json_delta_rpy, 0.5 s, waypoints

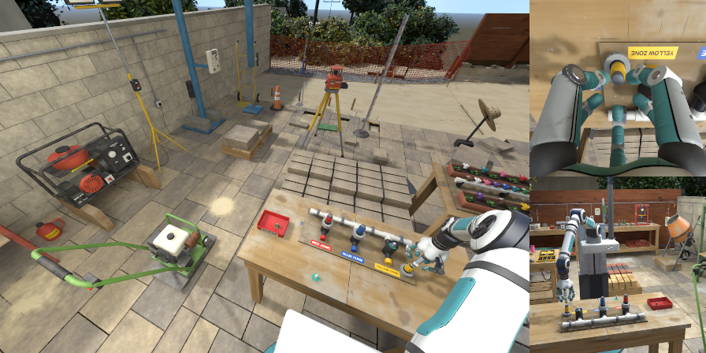R 620 -263 124, 0 0 -100, 82 58 0, 46, tips 0 -31 147, 29 -10 147, 18 25 147, -18 25 147, -29 -9 147. Base. Camera 20 217 982, 67 28 -69, 39 -92 0

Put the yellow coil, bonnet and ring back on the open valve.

{"arm": {"position": {"x": 0.6, "y": -0.8, "z": -38.0}, "rotation": {"roll": -0.1, "pitch": 0.0, "yaw": 0.0}, "index": {"index_x": 0.4, "index_y": -0.5, "index_z": -0.1}, "middle": {"middle_x": 0.4, "middle_y": -0.3, "middle_z": 0.0}, "ring": {"ring_x": 0.0, "ring_y": 0.1, "ring_z": 0.0}, "little": {"little_x": -0.1, "little_y": -0.1, "little_z": 0.0}}, "base": {"forward": -0.1, "left": -0.1, "turn_left": 0.0}}
